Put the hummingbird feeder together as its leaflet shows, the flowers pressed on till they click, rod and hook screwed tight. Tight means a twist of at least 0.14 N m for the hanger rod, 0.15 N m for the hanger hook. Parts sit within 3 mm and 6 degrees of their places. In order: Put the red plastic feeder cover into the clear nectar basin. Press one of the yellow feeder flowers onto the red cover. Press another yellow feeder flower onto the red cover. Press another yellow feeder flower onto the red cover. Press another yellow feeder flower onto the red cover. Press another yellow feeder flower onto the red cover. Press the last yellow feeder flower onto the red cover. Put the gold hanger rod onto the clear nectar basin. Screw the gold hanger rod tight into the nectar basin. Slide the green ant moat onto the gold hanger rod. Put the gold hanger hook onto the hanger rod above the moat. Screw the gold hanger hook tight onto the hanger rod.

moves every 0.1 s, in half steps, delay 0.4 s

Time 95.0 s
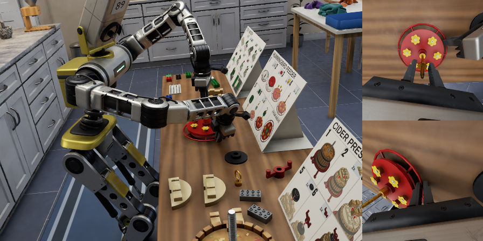C526 R521678562481588543535547419006e469616503 L511649584500600500476500403030e493567648

L500500500500398500500e500500500
L500500500500408500500
L500500500500426500500
L500498500500456500500
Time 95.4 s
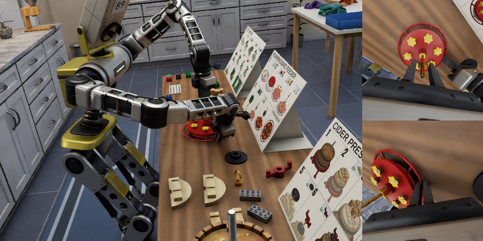C526 R521678562481588543535547419006e469616503 L511649584500600500550500413030e491563646

hold
L500500500
L500500500500500500470
hold
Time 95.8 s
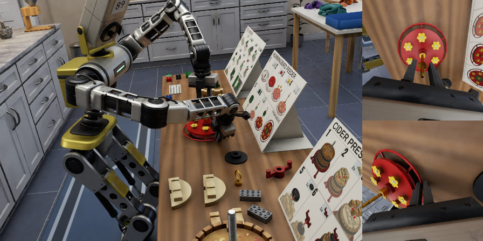C526 R521678562481588543535547419006e469616503 L511649584500600500594500467030e490561644

hold
hold
L500500500500506500500
L500500500500532500500
